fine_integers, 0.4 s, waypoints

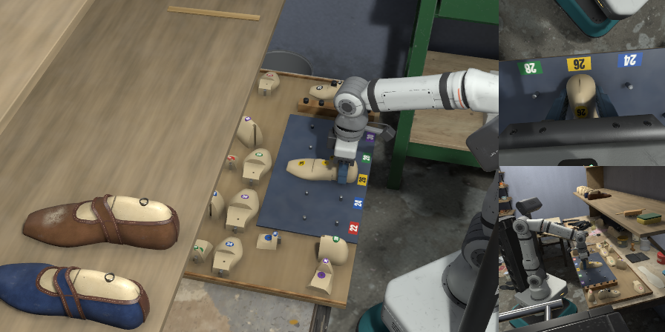R 352 216 37, 0 0 -100, -77 64 0, 42. Base. Camera -676 995 1293, 64 -33 -70, -46 -89 0
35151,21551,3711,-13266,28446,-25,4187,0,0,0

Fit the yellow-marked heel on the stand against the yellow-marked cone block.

35148,21596,3372,-13257,28438,-21,5688,-2,0,0
